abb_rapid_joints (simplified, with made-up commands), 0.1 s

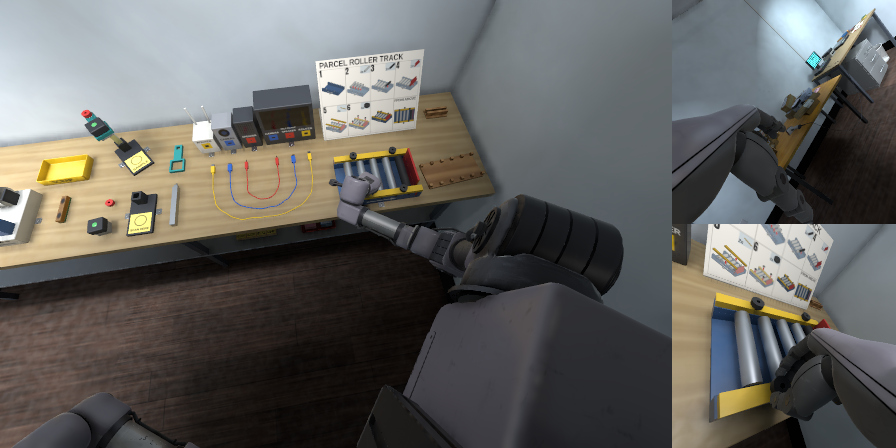R joints -8 18 85 -19 -80 98, 341 -503 77, 0 0 -100, -3 -100 0, 21, tips 15 28 124, 22 62 125, 5 64 126, -12 43 56, -28 40 51. L joints 20 10 80 -54 -109 75, 436 495 297, -26 37 -89, 11 -91 -41, 96, tips 15 12 123, 26 -105 124, 5 -106 125, -16 -106 122, -40 -102 103. Torso joints 636. Base. Head -60 68. Camera 189 -49 924, 19 -32 -93, -87 -50 0
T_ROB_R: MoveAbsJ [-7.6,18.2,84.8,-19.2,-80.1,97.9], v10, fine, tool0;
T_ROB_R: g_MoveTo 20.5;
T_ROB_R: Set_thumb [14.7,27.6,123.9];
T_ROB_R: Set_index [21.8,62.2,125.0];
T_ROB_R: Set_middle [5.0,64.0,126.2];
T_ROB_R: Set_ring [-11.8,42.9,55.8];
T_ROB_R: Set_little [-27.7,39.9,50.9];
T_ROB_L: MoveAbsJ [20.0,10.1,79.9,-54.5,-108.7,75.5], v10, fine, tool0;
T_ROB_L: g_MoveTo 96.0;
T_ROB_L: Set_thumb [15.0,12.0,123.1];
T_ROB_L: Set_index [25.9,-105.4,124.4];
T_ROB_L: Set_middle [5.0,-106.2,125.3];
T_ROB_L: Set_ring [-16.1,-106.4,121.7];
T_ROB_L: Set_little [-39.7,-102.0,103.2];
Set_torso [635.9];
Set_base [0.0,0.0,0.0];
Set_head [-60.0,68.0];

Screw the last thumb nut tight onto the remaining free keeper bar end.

T_ROB_R: MoveAbsJ [-2.1,17.1,79.9,-18.0,-89.9,109.7], v300, fine, tool0;
T_ROB_R: g_MoveTo 5.5;
T_ROB_R: Set_thumb [17.2,53.8,114.2];
T_ROB_R: Set_index [20.9,49.4,119.6];
T_ROB_R: Set_middle [5.0,47.7,118.2];
T_ROB_R: Set_ring [-11.6,43.0,55.8];
T_ROB_R: Set_little [-27.5,39.9,50.8];
T_ROB_L: MoveAbsJ [20.0,10.1,80.0,-54.4,-108.8,75.5], v10, fine, tool0;
T_ROB_L: Set_thumb [15.0,11.9,123.1];
